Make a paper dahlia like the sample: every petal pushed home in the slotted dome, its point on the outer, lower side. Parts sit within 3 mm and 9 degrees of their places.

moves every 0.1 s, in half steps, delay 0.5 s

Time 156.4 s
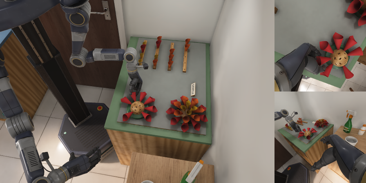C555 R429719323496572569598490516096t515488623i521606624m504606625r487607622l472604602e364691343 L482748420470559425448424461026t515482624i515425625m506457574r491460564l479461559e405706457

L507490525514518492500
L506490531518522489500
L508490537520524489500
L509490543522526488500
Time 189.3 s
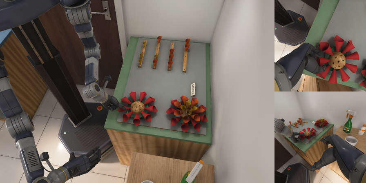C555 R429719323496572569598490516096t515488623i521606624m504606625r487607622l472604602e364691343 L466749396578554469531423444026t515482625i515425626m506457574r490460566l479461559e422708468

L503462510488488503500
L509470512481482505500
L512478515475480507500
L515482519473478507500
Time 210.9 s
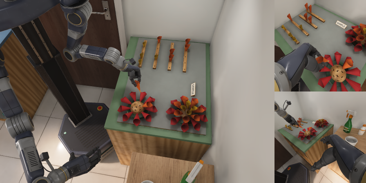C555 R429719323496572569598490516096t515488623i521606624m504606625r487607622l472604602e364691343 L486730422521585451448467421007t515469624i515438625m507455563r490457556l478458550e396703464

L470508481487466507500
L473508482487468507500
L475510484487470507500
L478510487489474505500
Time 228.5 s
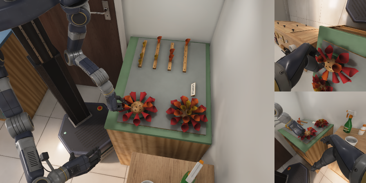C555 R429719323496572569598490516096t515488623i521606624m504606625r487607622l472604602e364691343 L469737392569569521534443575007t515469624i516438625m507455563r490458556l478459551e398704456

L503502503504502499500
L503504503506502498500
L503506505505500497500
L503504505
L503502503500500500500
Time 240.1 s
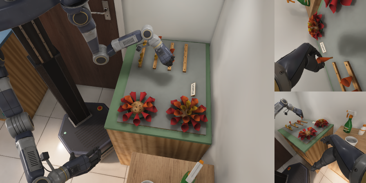C555 R429719323496572569598490516096t515488623i521606624m504606625r487607622l472604602e364691343 L534722453557576531476479595007t515469624i515438625m507455563r490457556l478458551e433708461

L448490406516518512500
L450496406518518514500
L450500404518520514500
L450506404519522516500
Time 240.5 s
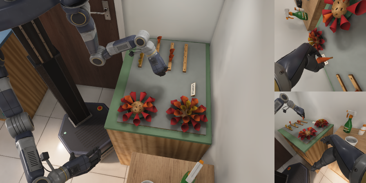C555 R429719323496572569598490516096t515488623i521606624m504606625r487607622l472604602e363691344 L524718435555578531488471595007t515469624i515438625m507455563r490457556l478458551e432708460

L452514403521522517500
L455524406521520517500
L459534414516516514500t502492498i501508498
L464542427510510508500
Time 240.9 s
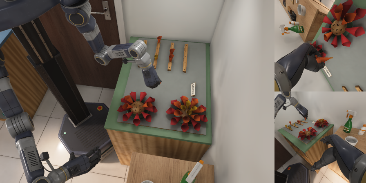C555 R429719323496572569598490516096t515488623i521606624m504606625r487607622l472604602e363691344 L513717413551579534504458591007t515469624i515438625m507455563r490457556l478458551e440707459

L471548444503506503500
L478548462
L485544481
L489536497
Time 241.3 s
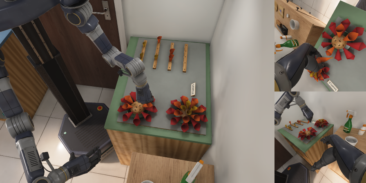C555 R429719323496572569598490516096t515488623i521606624m504606625r487607622l472604602e363691344 L503721392547579539523446581007t515468624i515438625m507455563r490457556l478458551e454702452

L489524507500500500500
L494512510
L496504507
L497502505
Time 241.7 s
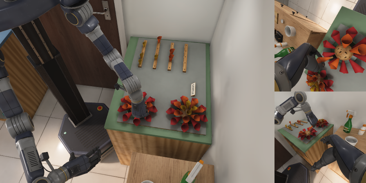C555 R429719323496572569598490516096t515488623i521606624m504606625r487607622l472604602e363691344 L497732381547579540527444578007t516468624i515438625m507455563r490457556l478458551e456701446

L499500504
hold
hold
hold
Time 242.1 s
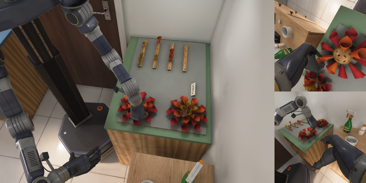C555 R429719323496572569598490516096t515488623i521606624m504606625r487607622l472604602e363691344 L495737381546579540527444578007t516468624i515438625m507455563r490457556l478458551e453702447

hold
hold
L499500502
L501500504
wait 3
L498502501502498499500
L496504501504496499500
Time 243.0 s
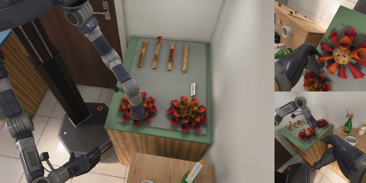C555 R429719323496572569598490516096t515488623i521606624m504606625r487607622l472604602e363691344 L495737382547579540527444578007t516468624i515438625m507455563r490457556l478458551e452703447

hold
L497502503
L497502505
L497502505
hold
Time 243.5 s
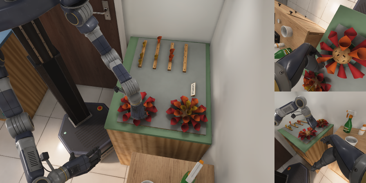C555 R429719323496572569598490516096t515488623i521606624m504606625r487607622l472604602e363691344 L496737382546579541527443578007t516468624i515438625m507455563r490457556l478458551e452702447

L499500502
L499500502
hold
hold
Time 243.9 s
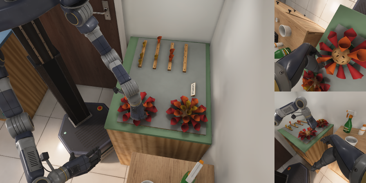C555 R429719323496572569598490516096t515488623i521606624m504606625r487607622l472604602e363691344 L495738383546578542526443578007t516468624i515438625m507455563r490457556l478458551e452703447

hold
L497500503
L495502503500502500500
L495502505
L496504507
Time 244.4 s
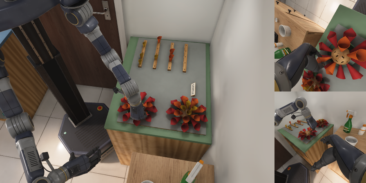C555 R429719323496572569598490516096t515488623i521606624m504606625r487607622l472604602e363691344 L495738383546578542526443578007t516468624i515438625m507455563r490457556l478458551e452703447

L496506507
L496506507
L496506507
L496504507
L497502505
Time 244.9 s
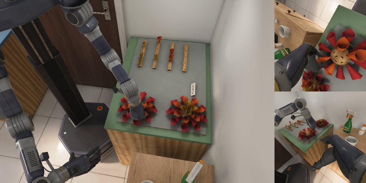C555 R429719323496572569598490516096t515488623i521606624m504606625r487607622l472604602e363691344 L494739383546578542526443577007t516468624i515438625m507455563r490457556l478458551e451703448

hold
hold
hold
Lt500494499i501506499
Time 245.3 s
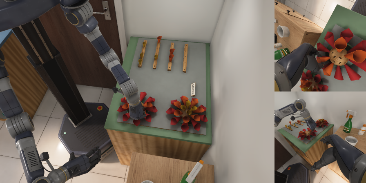C555 R429719323496572569598490516096t515488623i521606624m504606625r487607622l472604602e363691344 L494741385546578542526442577007t516468624i515438625m507455563r490457556l478458551e449704449

Lt500498500i500502500
Lt500501500i500499500
Lt501502500i500498500
L499500502t501503500i500497500
Lt500504500i500496500
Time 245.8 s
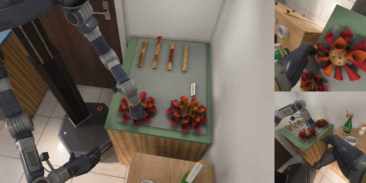C555 R429719323496572569598490516096t515488623i521606624m504606625r487607622l472604602e363691344 L494741385546578542526442577007t516468624i515438625m507455563r490457556l478458551e449704449

Lt500508500i500493500m500500502r500502504l500501504
Li500494500m500502507r500501504l500501503
Lt500505500m500502508r500502507l501502506
Li500498500m500501507l500501503
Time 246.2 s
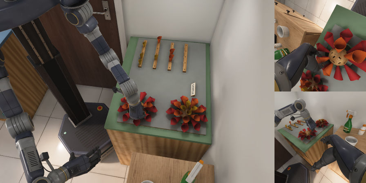C555 R429719323496572569598490516096t515488623i521606624m504606625r487607622l472604602e363691344 L493741385546578542526442577009t515470624i515436625m507455563r490457556l478458551e449704449

Lm499499505r500500503l500500503
Lr500500502l500500502
L498496501r500500502
L497488495m500500501
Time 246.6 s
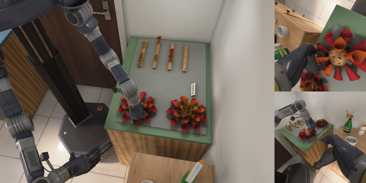C555 R429719323496572569598490516096t515488623i521606624m504606625r487607622l472604602e363691344 L493741385546578542526442577020t515478624i515429626m507457568r490459559l478459554e449704449

L495476489r500500502l501500501
L494468485
L496464485
L503466497496500499500
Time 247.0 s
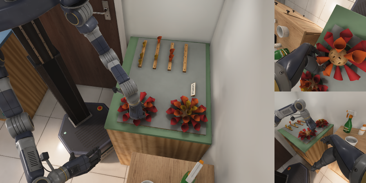C555 R429719323496572569598490516096t515488623i521606624m504606625r487607622l472604602e363691344 L493741385546578542526442577022t515479624i515427626m506457573r490459564l478460558e449704449

L512470515491498496500
L519474541484494496500
L526478561480492493500
L534486582477492492500
